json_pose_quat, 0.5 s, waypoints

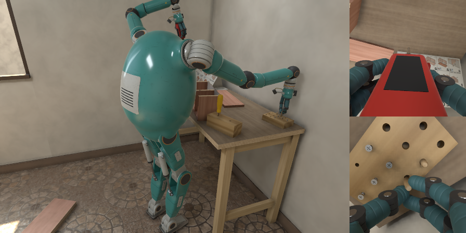R 586 -406 830, 1 0 -100, 80 59 1, 0, tips 0 -7 144, 12 9 147, -12 1 143. L 422 352 1230, 31 3 -95, 21 97 10, 35, tips 0 25 144, 12 -26 146, -12 -26 146. Base. Camera -680 -908 1325, 58 70 -41, 77 -64 1
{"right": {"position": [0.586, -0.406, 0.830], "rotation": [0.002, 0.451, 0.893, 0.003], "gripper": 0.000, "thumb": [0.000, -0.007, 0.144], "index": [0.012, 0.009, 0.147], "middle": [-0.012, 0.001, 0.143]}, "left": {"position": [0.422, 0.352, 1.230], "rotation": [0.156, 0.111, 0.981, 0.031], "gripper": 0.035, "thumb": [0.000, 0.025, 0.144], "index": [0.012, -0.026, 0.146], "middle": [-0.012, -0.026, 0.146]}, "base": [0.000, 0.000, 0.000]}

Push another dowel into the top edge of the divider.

{"right": {"rotation": [0.007, 0.455, 0.890, 0.005], "thumb": [0.000, 0.003, 0.139], "index": [0.012, -0.006, 0.140], "middle": [-0.012, -0.003, 0.142]}, "left": {"position": [0.421, 0.352, 1.230], "rotation": [0.155, 0.114, 0.981, 0.031], "gripper": 0.020, "thumb": [0.000, -0.019, 0.119], "index": [0.012, 0.013, 0.128], "middle": [-0.012, 0.014, 0.126]}}
